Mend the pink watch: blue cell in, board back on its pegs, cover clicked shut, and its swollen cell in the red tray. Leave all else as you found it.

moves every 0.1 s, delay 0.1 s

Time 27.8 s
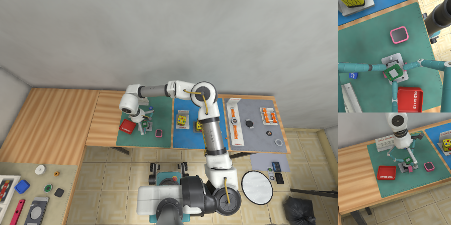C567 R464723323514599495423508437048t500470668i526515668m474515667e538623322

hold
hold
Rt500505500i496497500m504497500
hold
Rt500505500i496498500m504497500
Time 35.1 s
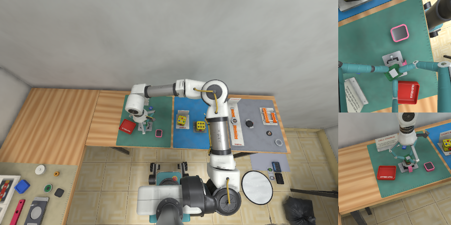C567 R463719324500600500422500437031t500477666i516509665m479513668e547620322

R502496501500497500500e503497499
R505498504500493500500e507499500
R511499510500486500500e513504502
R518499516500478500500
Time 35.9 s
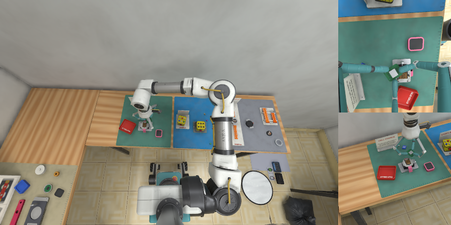C567 R471718331500600500447500415031t500477666i516509665m479513668e556622322

R530516526500464499500i497499499m506494497
R523517521501471499500t500507497i497498498m507493496
R515514513501480499500t500508496i497498498m508492496
R508510507t500506497i499499499m507494495
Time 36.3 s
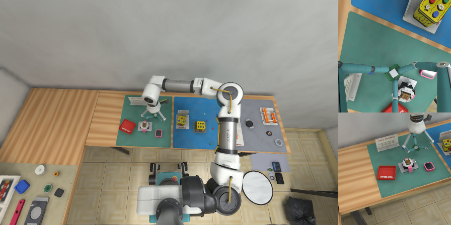C567 R481722340500600499485499401029t500478666i514508664m480514668e565628323

R503505503500495500500t500502500i503502502m503495498
Ri505503503m502495498
hold
hold
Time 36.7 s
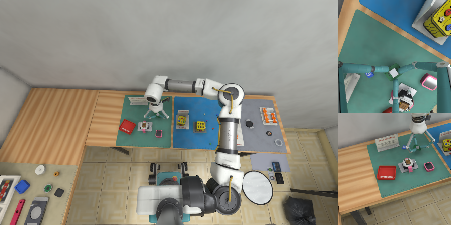C567 R483725342500600500495500400030t500477667i515509665m481514667e567630324

hold
R499501498t500503498i499500499m503496498
R499504498
R499509498
R499513499
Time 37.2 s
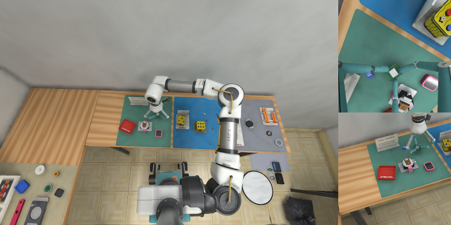C567 R483726342500600500495500400031t500477667i516510665m480513667e567631324

R499516499
R499517499
R499514499
R499510499
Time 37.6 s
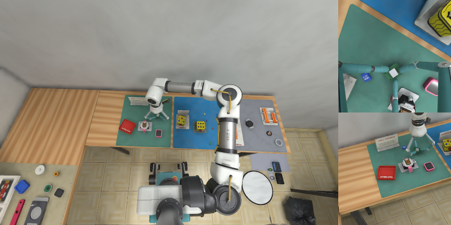C567 R483730342500600500495500400031t500477666i516510665m480513667e567633324

hold
hold
hold
hold
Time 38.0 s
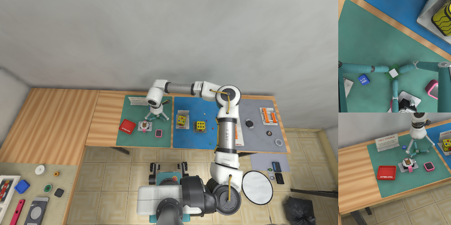C567 R483733342500600500495500400031t500477666i516510665m480513667e566635325

Rt500502499m502498499
R499498499t500500501m500499500
R499495499t500499500i501501500m499500500
R499492499t500498500i502501500m498501500
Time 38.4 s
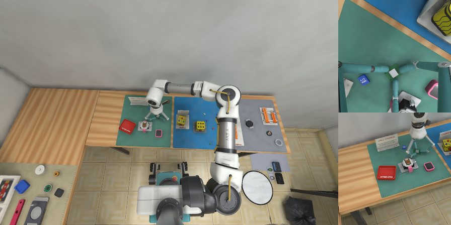C567 R483733342500600500495500400031t500477666i516510665m481514667e566635325

R499490499t500497499i503501500m497502500
R500489499t500496500i505503500m496502500
Ri506504501
Rt500498501i505503502m497500500
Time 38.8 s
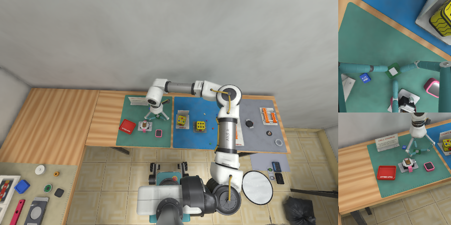C567 R483731342500600500495500400038t500473666i519511665m477515667e567634324

Rt500498501i504502502
Rm499499500
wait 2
R499496499t500505500i496497500m505497500
R498492498t500510500m509495500
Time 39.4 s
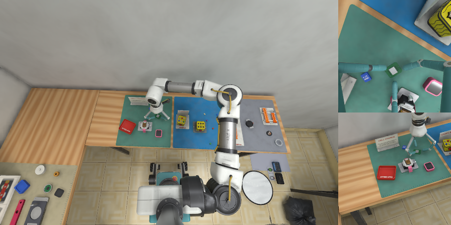C567 R483730342500600500495500400046t500471667i525515667m475515667e567633324

R493484494t500505500i496498500m504498500e498490498
R487478489t500505500i496498500m504498500
R476476480t500502500i496498500
R467477472t500502499i498499499m503498499
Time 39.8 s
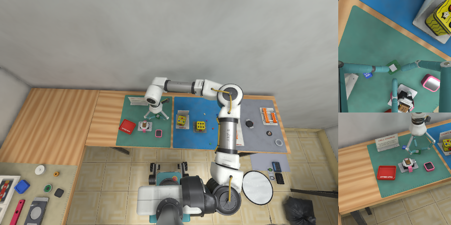C567 R482726341500600500495500400032t500478667i520512667m481511667e566630324

R459483465t500506497i494496497m507496497
R455489462t500500501i499499500m500500501
R459496465
R466500471t500497502m497502502
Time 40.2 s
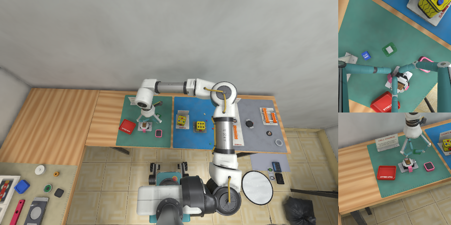C567 R471720332500600500495500400020t500484666i515508665m486508666e556626324

R477503480
R487505487
R494504494
hold
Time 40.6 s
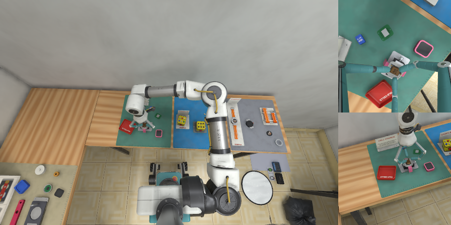C567 R462721324501600500495500400026t500481668i517509667m484510668e548626324

hold
hold
R499501499
R499503499
R499507499501499500500
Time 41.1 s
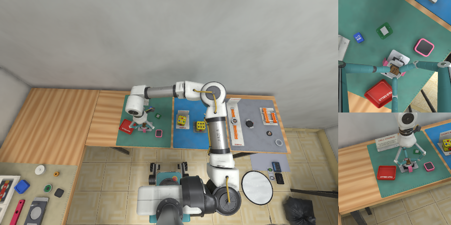C567 R462722324500600500495500400026t500481668i517509667m484510668e548627324

R499509499
R499509499
R499507499500500500500
hold
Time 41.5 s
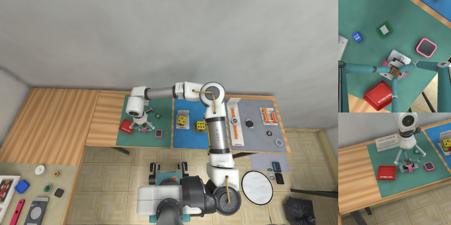C567 R462724324500600500496500400026t500481668i517509667m484510668e547628324

hold
hold
Rt500503500i498499501m502498501
Rt500505500i496498501m504497501
Rt500505500
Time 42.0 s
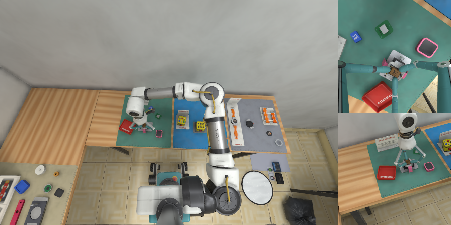C567 R462725324500600500496500400023t500482668i516509667m485509667e547628324

Rt500502499i498499499m502499499
Rt500506496i492496495m508496495
Rt500510493i487493492m513493492
Rt500511493i485492491m515492491
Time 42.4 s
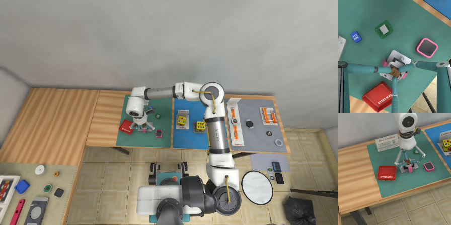C567 R462725324500600500496500400021t500484667i516509667m485508667e547628324

hold
hold
hold
R499499498496500500500i484494492m515494492
R499498499493500500500
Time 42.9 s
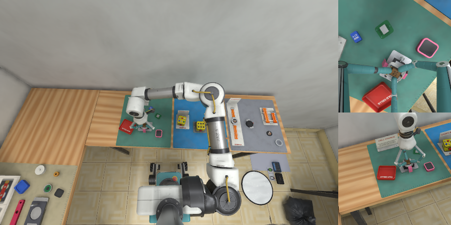C567 R462725324500600500496500400020t500485666i516507666m485507666e547629324

R499498500490500501500
R499497499489500501500
R499497499489500501500
R499496499489500500500t500508496i484495491m516494491
